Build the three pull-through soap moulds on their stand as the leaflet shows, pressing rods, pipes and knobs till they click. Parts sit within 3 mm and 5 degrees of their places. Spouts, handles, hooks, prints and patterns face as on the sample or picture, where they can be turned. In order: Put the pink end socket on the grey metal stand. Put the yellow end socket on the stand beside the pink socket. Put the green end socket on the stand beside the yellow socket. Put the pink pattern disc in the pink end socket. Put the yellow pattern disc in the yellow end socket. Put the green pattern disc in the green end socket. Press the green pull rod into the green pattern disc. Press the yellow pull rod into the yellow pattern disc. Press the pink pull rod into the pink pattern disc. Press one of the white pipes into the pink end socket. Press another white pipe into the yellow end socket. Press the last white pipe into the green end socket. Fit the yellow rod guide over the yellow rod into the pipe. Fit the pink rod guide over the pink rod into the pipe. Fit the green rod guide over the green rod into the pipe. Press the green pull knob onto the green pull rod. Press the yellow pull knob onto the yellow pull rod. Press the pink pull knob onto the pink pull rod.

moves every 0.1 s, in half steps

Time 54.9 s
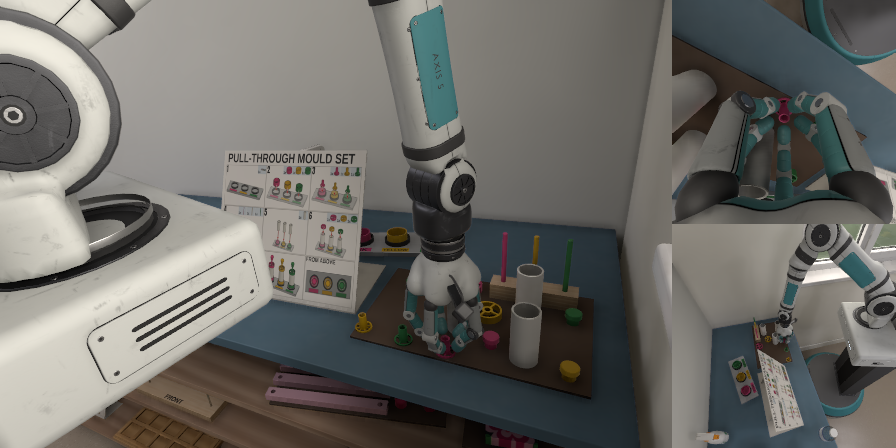C526 R529618381500600500439500579027t500478647i520493646m513517647r487517646l479494647e506458365

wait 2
Rt500504500i497501500m498497500r502498500l504501500
Rt500507500i494502500m496494500r504495500l507502500
Rt500508500i491503500m495494500r506492500l505501500
Ri495502500r503496500l506502500
Rt500505500i495502500m497496500r503495500l506502500
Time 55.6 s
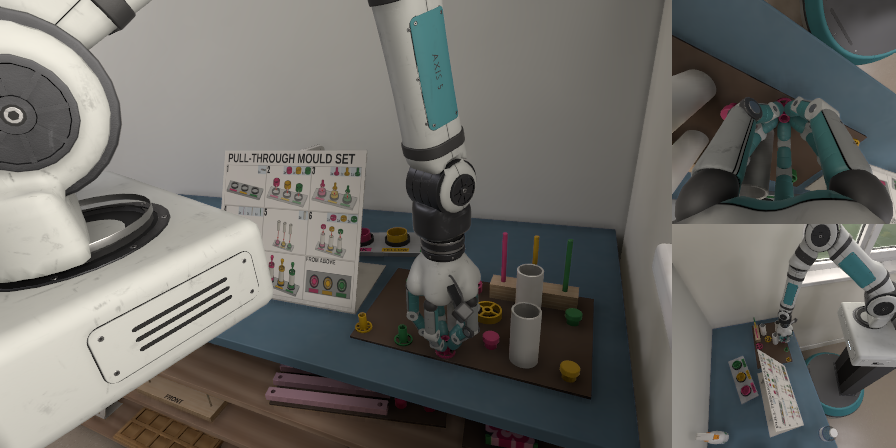C526 R529618381500600500439500579013t500486647i513495647m509512647r492512647l485495647e506458365

Rt500503499i497501498m497496498r502497498l504501498
Rt500505496i492503495m495493495r505493495l507502495
Rt500506496i491503494m494492494r506492494l508503494
Rt500506496i492503495r505493495
Rl507502496
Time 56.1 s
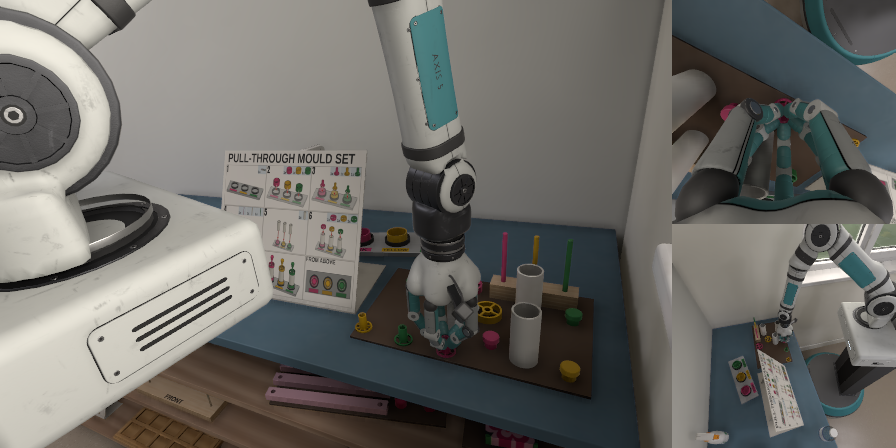C526 R529618381500600500439500579009t500487646i512496646m507510646r492510646l488496646e506458365

Rr506494495
Rm495493495r506493495l508502496
hold
R498488500l508502495
R498472500t500506497l509502495
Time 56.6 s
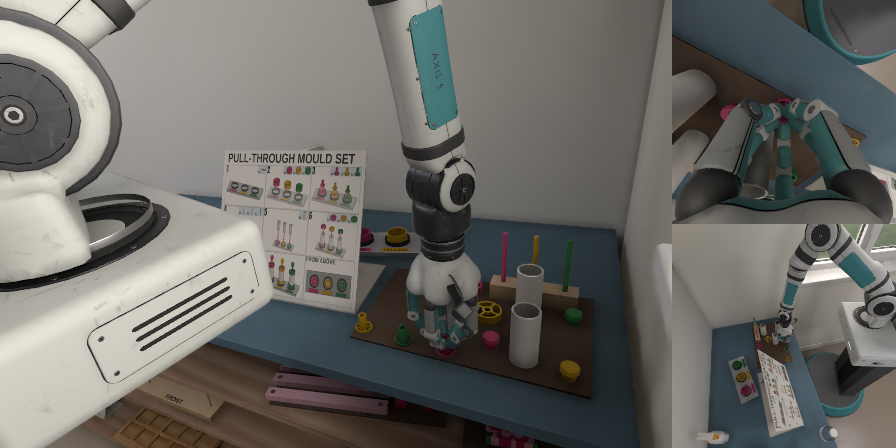C526 R529618381500600500439500579009t500487646i512496646m507510646r492510646l488496646e505457365

R500448498i492503495m494492494
R500424498r506493494l508502495
R501408504
R506406513
R517426533500496500500
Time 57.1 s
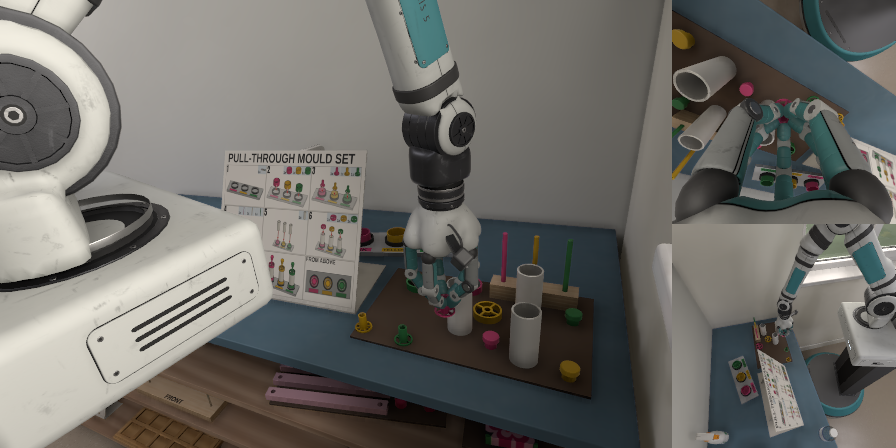C526 R530598383500600500439500579009t500487646i511496646m507510646r492510645l488496646e494443358

R530456561500492500500
R536482584500490500500
R535494594500488500500
R530500599500486500500
R524504600500484500500
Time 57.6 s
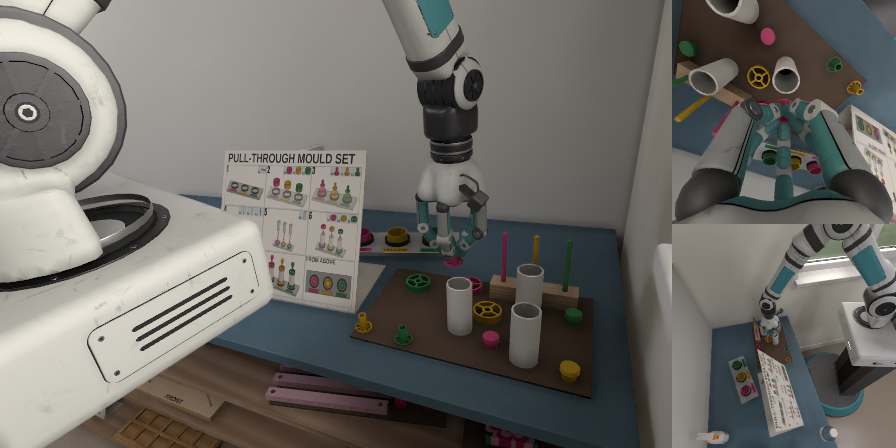C526 R539592405500600500431500573009t500487646i511496646m507510646r492510645l488496646e493447366

R516506601502482500500
R507506602502482500500
R497506603502482500500t500507496i492502495m494493495r506494496l508502496
R485508601502482500500
R473508599502480500500
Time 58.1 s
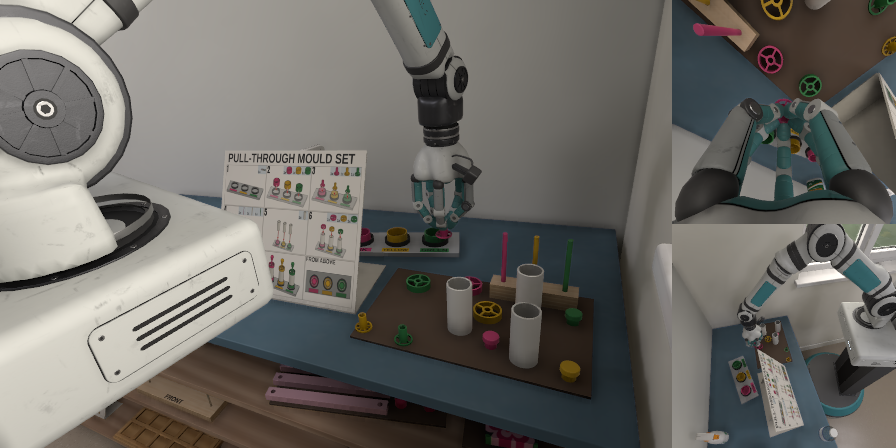C526 R540594434500600500420500560009t500487646i511496645m507510646r492510646l487496646e493458380

R464506596500480500500
R454506592500482498500
R445506587502482498500
R436506580502482500500
R429506573502484500500
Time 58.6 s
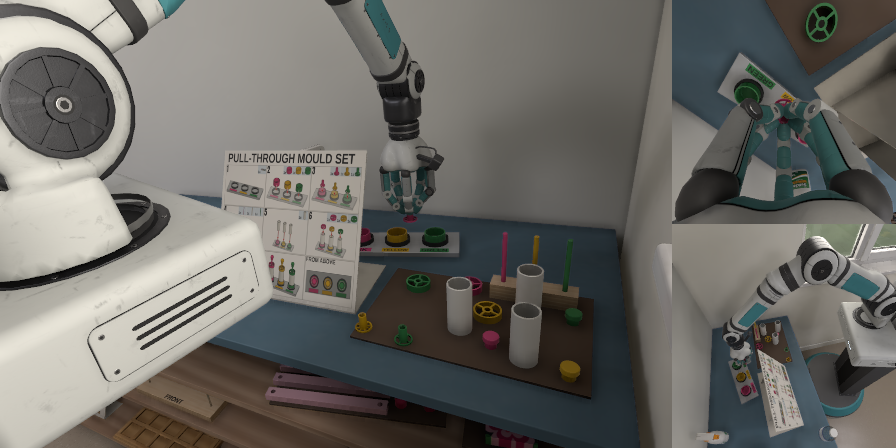C526 R526597459500600499411501545009t500488646i511496645m507510646r492510646l487496646e486468392

R423506568502484500500
R418504563502486500500
R421512555502488500500
R427522546502490500500i493503496r507493495
R445530530500494502500
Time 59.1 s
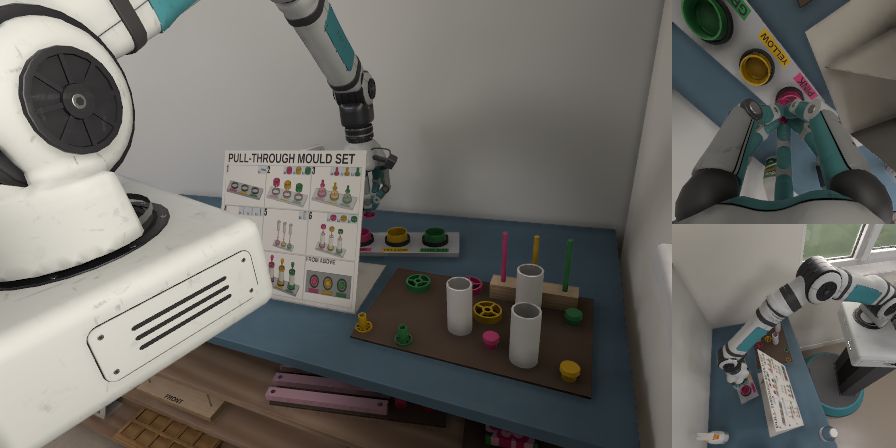C526 R505600476500600500406500533009t500488646i511496645m507510646r492510646l487496646e475474401

R471530516
R489526504
R496518499502500500500
R500508498
hold
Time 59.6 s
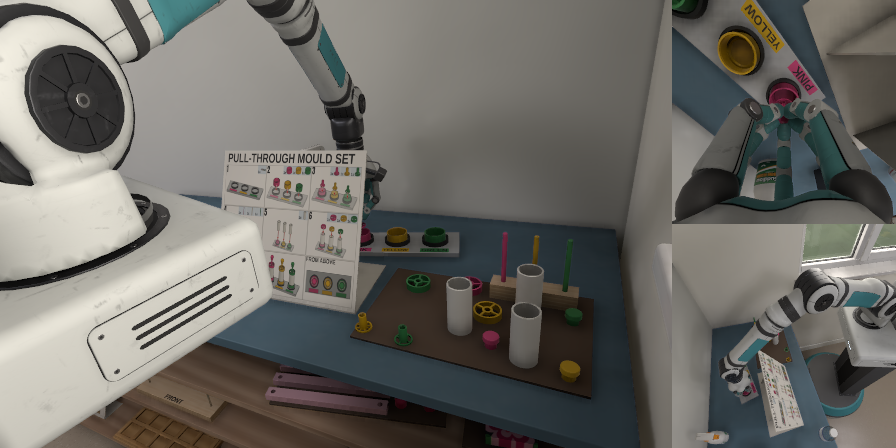C526 R501607478500600500405500532009t500488646i511496645m507510646r492510646l487496646e474479404

hold
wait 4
R501496496
hold
hold
hold
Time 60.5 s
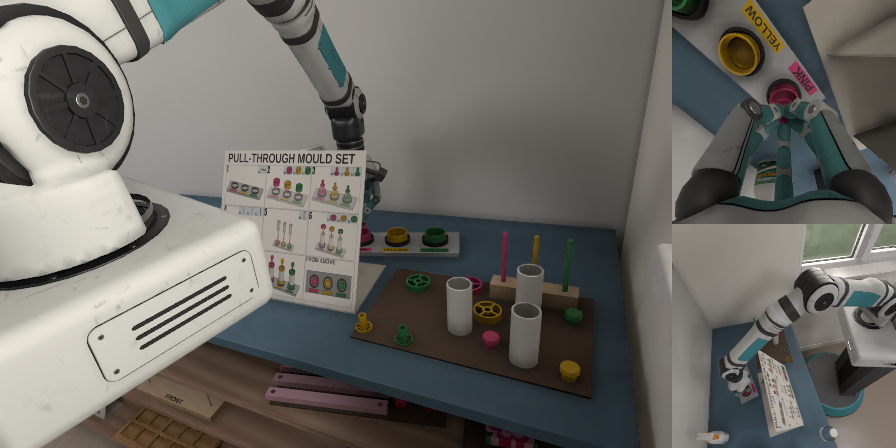C526 R501607478500600500405500532009t500488646i511496645m507510646r492510646l487496646e474479404

R500514498
R500530498
R500534498
R500528498
R499520496
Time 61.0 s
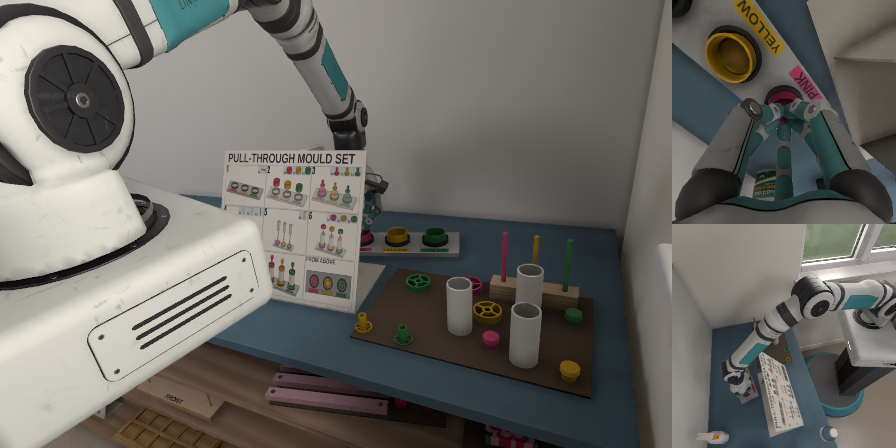C526 R501614478500600500405500532009t500488646i511496645m507510646r493510646l487496646e475484405

R498510498
R500502498
R500500498
Rt499508496i494503497r506492495l508501496
hold
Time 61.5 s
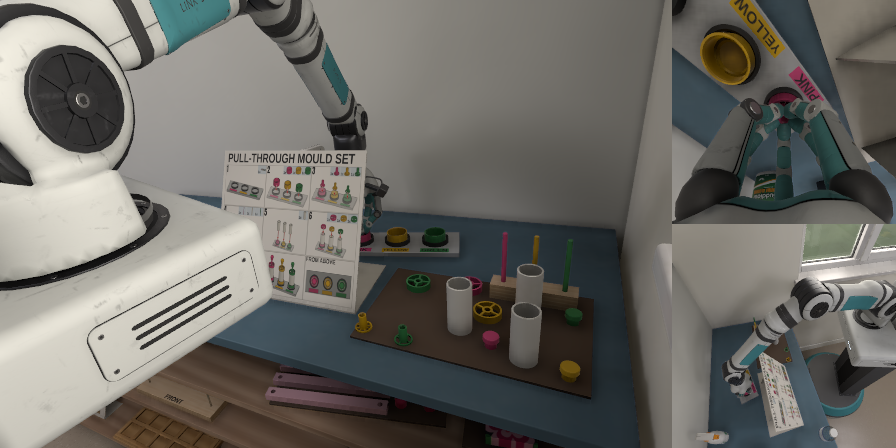C526 R501616478500600500405500532009t500488646i512496646m507510646r492510646l488496646e475485406

Rt499506497i495502497m496494496r505494496l506501497
Rt500502499i498501499m498498499r502498499l502501499
Rt500499500i500500499m500501500r500501500l499500500
R500494498
Rt500499499i501500499m500500499r500501499
